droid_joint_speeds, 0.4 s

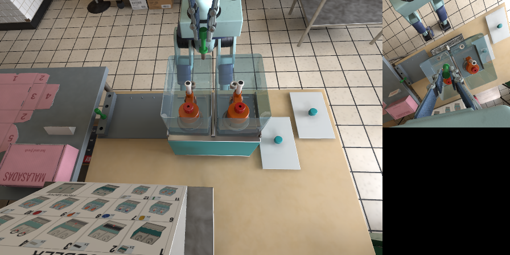R joints -39 0 -37 100 -1 80 13, 413 8 456, 0 -1 -100, 20 98 -1, 20. Torso joints 348. Base. Camera 828 21 780, -41 -9 -91, -5 100 -7

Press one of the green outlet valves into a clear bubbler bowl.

[-0.19, 0.01, 0.27, 0.19, 0.01, -0.18, 0.12, 0.99, 0.000, 0.000, 0.000, 0.000]
